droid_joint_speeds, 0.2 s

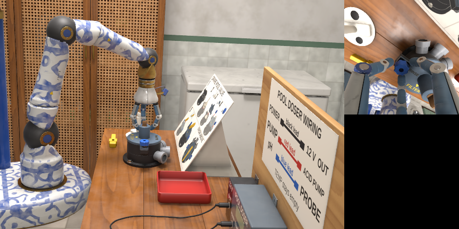R joints -14 7 -4 108 1 66 110, 438 75 946, 0 1 -100, -17 -98 -1, 38, tips 0 -27 147, 23 13 147, -24 13 147. Torso joints 408. Camera -85 -1486 1507, 36 89 -30, 93 -36 6

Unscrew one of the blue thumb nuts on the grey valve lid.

[-0.12, 0.02, -0.14, -0.03, 0.02, 0.03, 2.05, 0.75, 0.000, 0.011, 0.000, -0.009, -0.004, 0.001, 0.011, -0.003, -0.002, 0.000]
